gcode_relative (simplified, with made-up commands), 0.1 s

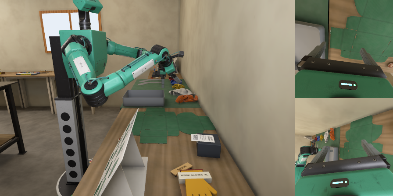R 644 -215 389, 45 67 -59, 21 -72 -66, 110. L 572 197 229, 0 0 -100, 0 -100 0, 110. Base. Camera 557 -1353 569, -7 96 -28, 100 7 -2

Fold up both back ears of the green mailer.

T1 G91 G1 X-4.3 Y6.0 Z-7.6 A-2.3 B2.0 C0.7 S110.0
